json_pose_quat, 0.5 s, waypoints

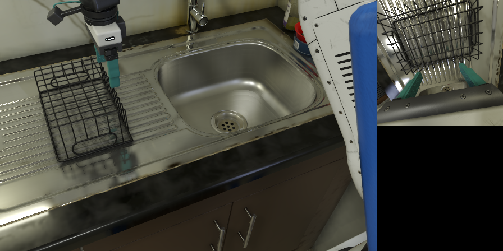R 850 198 952, 0 1 -100, 100 0 0, 91. Camera 187 334 1428, 63 -33 -70, -43 -90 4
{"arm": {"position": [0.850, 0.198, 0.952], "rotation": [0.001, -0.706, -0.708, -0.003], "gripper": 0.091}}

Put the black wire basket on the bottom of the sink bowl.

{"arm": {"position": [0.852, 0.198, 0.928]}}
